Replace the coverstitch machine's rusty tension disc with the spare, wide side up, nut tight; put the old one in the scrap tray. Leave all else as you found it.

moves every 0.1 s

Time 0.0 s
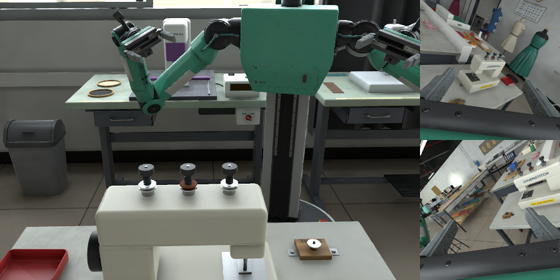C523 R468549535559508420425540448110e442618636 L606543479432507428429473565110e712597544

R500499501 L501499501
B502498501
B507494503
B513489507
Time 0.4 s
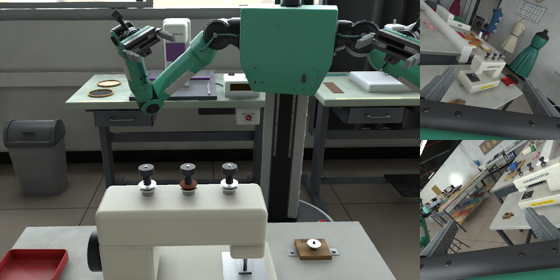C523 R467549533560508420425540448110e441618635 L606543478432507427428473564110e711597544

B520483511
B526477514
B532472516
B537468518
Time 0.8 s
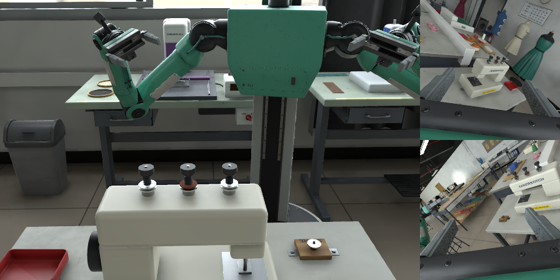C523 R457549519563508423427540444110e428618621 L598543470435507424425473561110e702597541

B542464521
R500500501 B545461524
B548459525
B550458525
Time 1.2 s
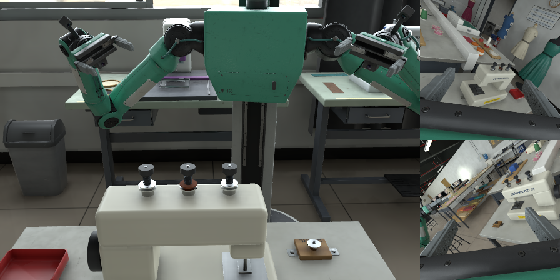C523 R442549495569508428432540439110e407618596 L587543456441508420421473555110e686597536

B552456526
B553455527
B552456527
B550457526
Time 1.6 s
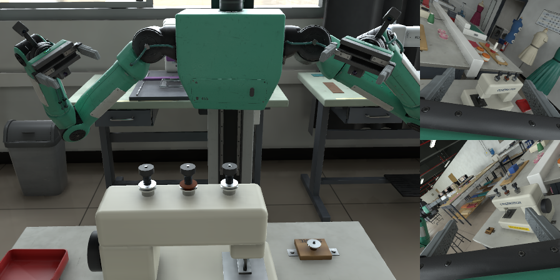C523 R428550466574508434437541434110e385618564 L575543440448508415417473548110e667597527

B547459524
B544462523
B541465521
B536469519
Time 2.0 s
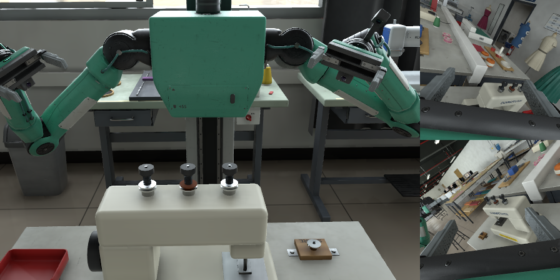C523 R418550443579508439442541430110e368618536 L567543426454508412414473543110e652597520

B531473516
B526478513
B519483510
B513489507
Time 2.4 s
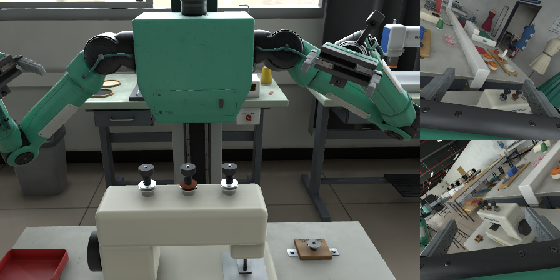C523 R413550429581508442444541428110e359618519 L562543418457508410412473539110e643597514

B506495503
hold
hold
hold
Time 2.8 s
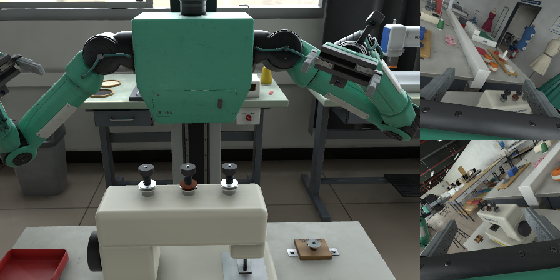C523 R413549429581508442444540427110e357618517 L563543419457507410412473539110e642597514

hold
hold
hold
hold
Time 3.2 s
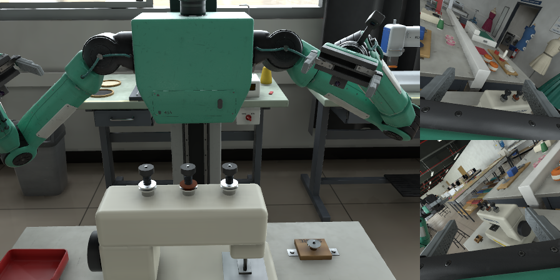C523 R413549428581508442444540427110e357618517 L562543418457508410412473539110e642597513

L495501499503500498460
L489504496506501496460e502487480
L481507492510501494460e496488462
L475509490514502492460e490486448
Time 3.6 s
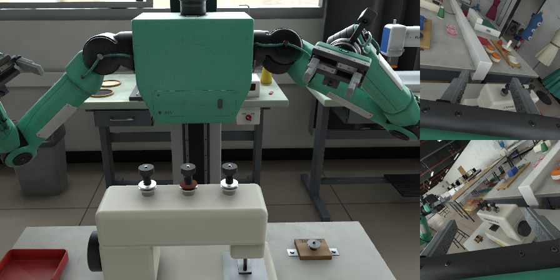C523 R413549428581508442444540427110e357618517 L556546415457521412411475537057e642593504

L473508489515502491477e485483443
L473509490515502491500e481483445
L473509491515502490500e476484445
L473508490515502490500
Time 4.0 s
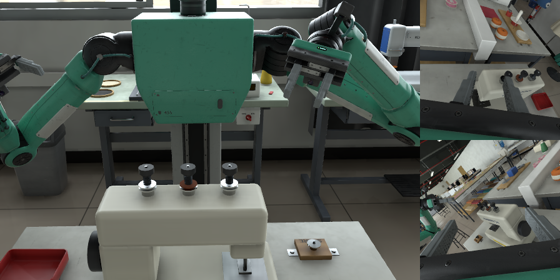C523 R413549428581508442444540427110e357618517 L544550410460547421409479535044e634586480

L473508490515502491500
L473508491516502491500
L474508491516502491500
L474507491515502491500
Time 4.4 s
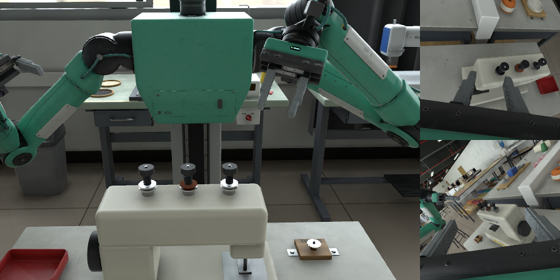C523 R413549428581508442444540427110e357618517 L532554405466569437407484533044e620577460

L474507491515502491500
L474508492515502491500e474471473
L475508492515502491500e482462479
L476506492515502491500e481458481
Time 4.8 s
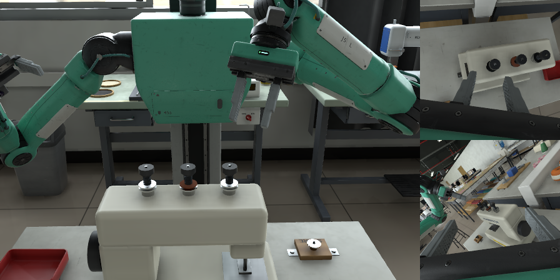C523 R413549428581508442444540427110e358618517 L520558401475586456406490533044e609564447

L475506492515502491500e475461481
Re500500498 L475506491515502491500e473463483
Re500499499 L475506491515502491500e471463485
L475506492514502492500e468464487
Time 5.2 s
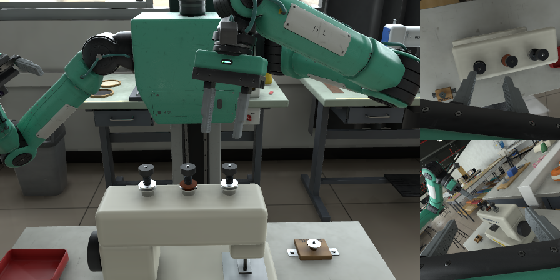C523 R413550428581508442444540427110e358618517 L508561397488597479406496535044e596547440

L476506493514502492500e463465488
L477504493514502492500e461468490
L482503494511502493500e467473494
L488502496507501495500e476480497
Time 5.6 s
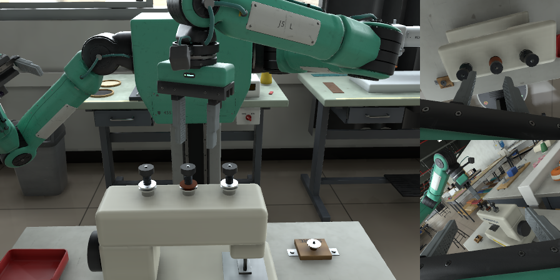C523 R413550428581508442444541427110e358618517 L498563393499600498407500537044e581533436

L495500499504500498500e487490499
L500499501501500500500
hold
hold
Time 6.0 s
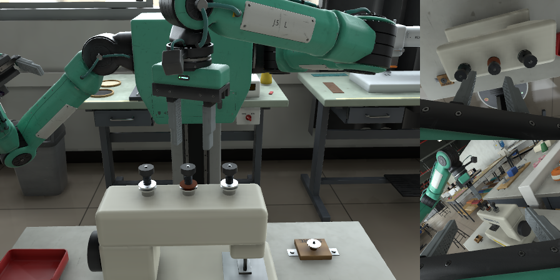C523 R413549428581508442444540427110e357618517 L497563393500600500407500537044e578530436

hold
hold
hold
L502498502
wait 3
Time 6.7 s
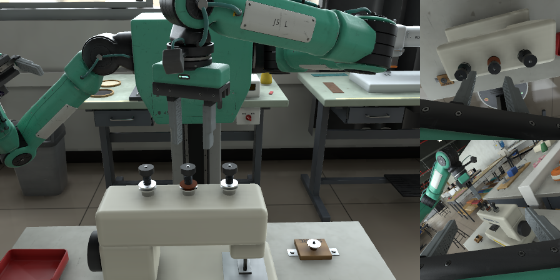C523 R413549428581508442444540427110e357618517 L498563393500600500407500537044e578530436

L500505501500500500494
L499513502
L497522502
L497527501
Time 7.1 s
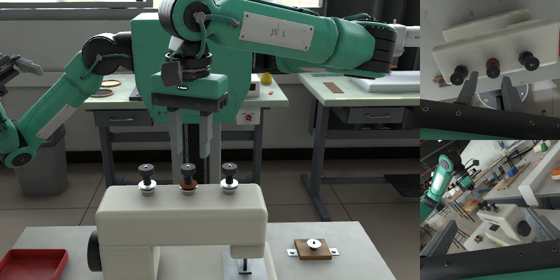C523 R413550428581508442444540427110e357618517 L497569393500600500407500537038e578533435

L497523502500499500500
L498515502
L500508502
hold
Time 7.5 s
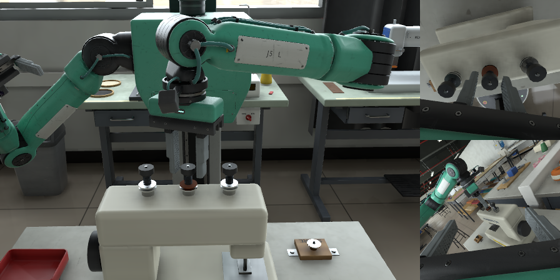C523 R413549428581508442444540427110e357618517 L495577394500600500407500536038e578538434

hold
L501499501500500500474
hold
hold
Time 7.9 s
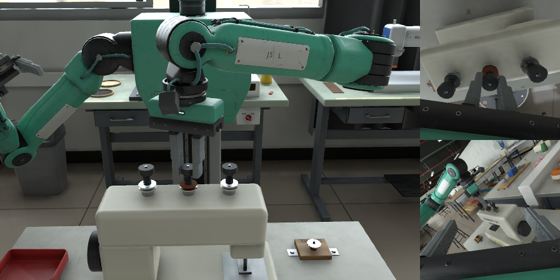C523 R413550428581508442444540427110e357618517 L495577394500600500407500536023e578538434

hold
L501499501500497500500
L501499501499478500500e499497500
L501499501499457500500
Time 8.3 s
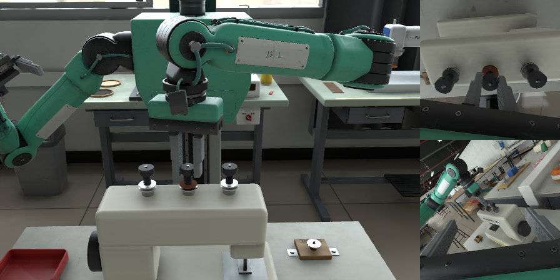C523 R413549428581508442444540427110e357618517 L495577394500600500401500513023e578537434

L501499501500449500500e500495501
L501499501500448500500
L501499501499447500500
L501499501499447500500e498496500
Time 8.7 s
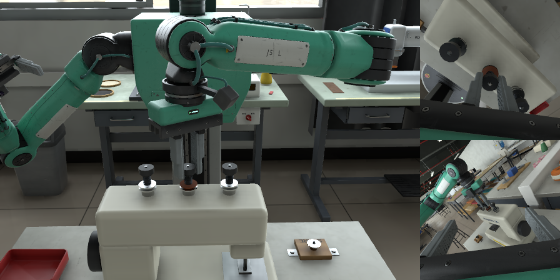C523 R413550428581508442444540427110e358618517 L495577394500600500422500438023e578536435

L501499501500448500500
L501499501499447500500e500496501
L501499501499447500500
L501499501500447500500e499494501
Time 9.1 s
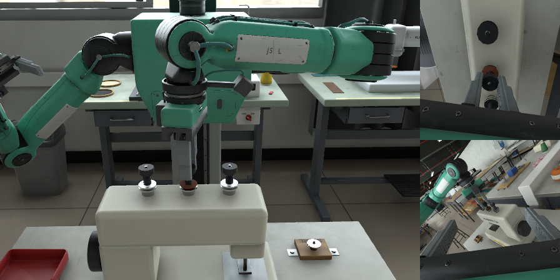C523 R413550428581508442444540427110e357618517 L495577394500600500491500400023e578534435

L501499501500447500500
L501499501499448500500
L502499502499448500500e498495500
L502499502500447500500
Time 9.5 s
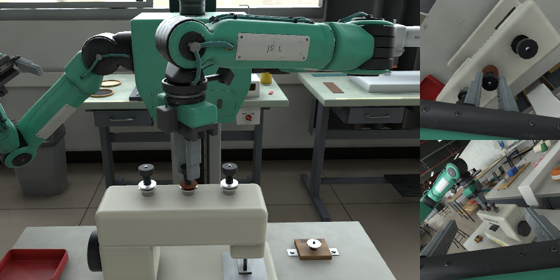C523 R413550428581508442444540427110e357618517 L495577394500600501565500424023e578531435

L501499502500447500500e499494501
L501499502500447500500
L501499502500448500500
L501499502500448500500e498493501
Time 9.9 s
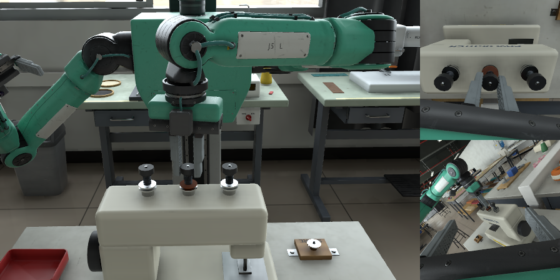C523 R413550428581508442444540427110e358618517 L495577393500600501600500494023e579529436

L501499502500447500500
L501499502500447500500
L501499502500448500500e498494501
L501499502500447500500
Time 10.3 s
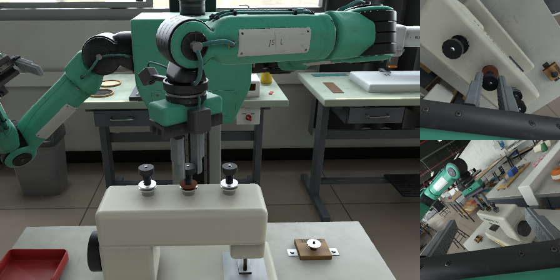C523 R413550428581508442444540427110e358618517 L495577394500600500573500568023e579526437

L501499502500447500500e498491502
L501499502500447500500
L501499502500448500500
L501499502500451500500e497492502
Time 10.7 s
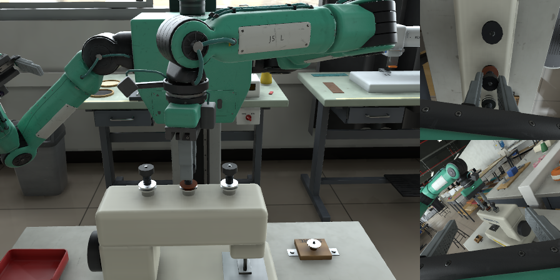C523 R413550428581508442444540427110e358618517 L495577394499600500502500600023e579522438

L501499502500469500500
hold
hold
hold
L501499502500500500510
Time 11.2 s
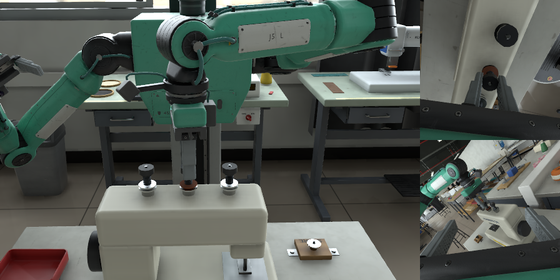C523 R413550428581508442444540427110e357618517 L495577394499600500484500599023e578520438

hold
hold
hold
L501499500500513500500
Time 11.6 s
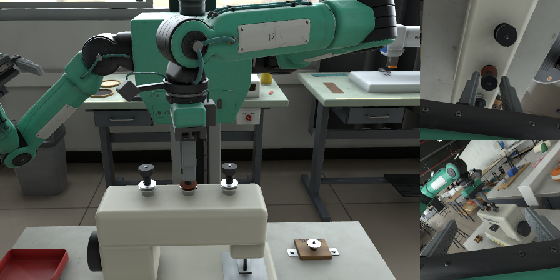C523 R413549428581508442444540427110e357618517 L495577394500600500484500599033e578520438

L501499501500535500500
L501499501500549500500e499509497
L501499501500553500500
L501499501500554500500
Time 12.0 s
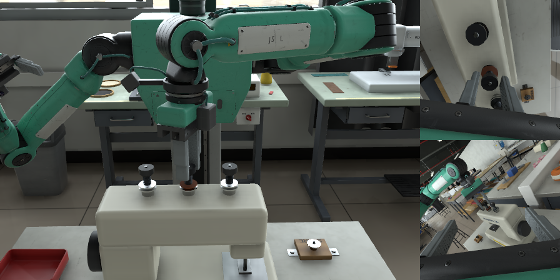C523 R413550428581508442444540427110e357618517 L495577394500600500547500588033e578524437

L501499501500553500500e498508497
L501499501500553500500
L501499501500554500500e499507498
L501499501500554500500
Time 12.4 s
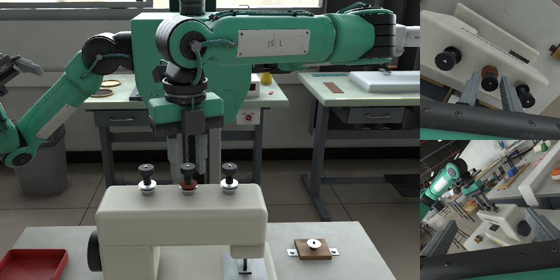C523 R413550428581508442444540427110e358618517 L495577394500600501597500526033e579527436

L501499501500554500500
L501500501500553500500e498506498
L501499501500553500500
L501499501500554500500
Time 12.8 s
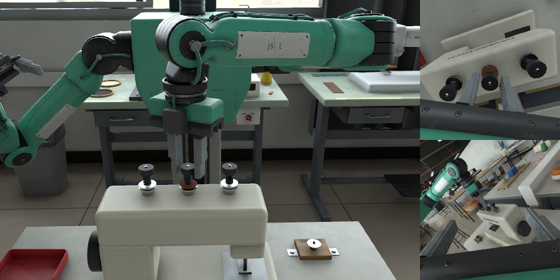C523 R413549428581508442444540427110e358618517 L495577394500600500585500447033e578530436

L501499501500554500500e499506499
L501499501500554500500
L501499501500554500500
L501499501500554500500e499504499
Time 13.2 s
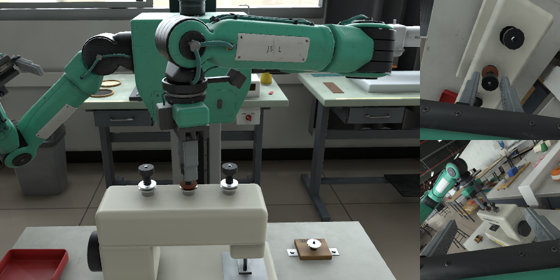C523 R413550428581508442444540427110e357618517 L495577394500600500518500402033e578533435

L501499501499553500500
L501499502499554500500
L501500502500554500500e499505499
L501499501500554500500
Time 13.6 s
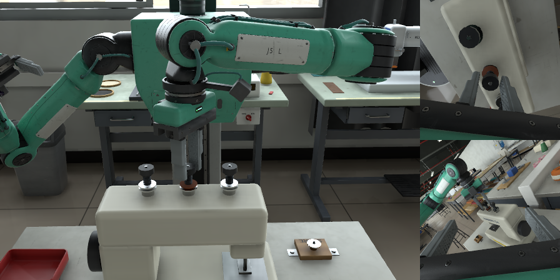C523 R413550428581508442444540427110e358618517 L495577394500600500440500420033e579534435

L501499501500554500500
L501499501500554500500e498504499
L501499501500554500500
L501499501500554500500
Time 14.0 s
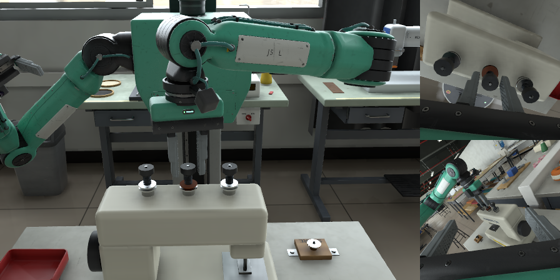C523 R413550428581508442444540427110e357618517 L495577394500600500401500489033e578536435

L501499501500553500500e498502499
L501499501500553500500
L501499501500554500500
L501500502500542500500
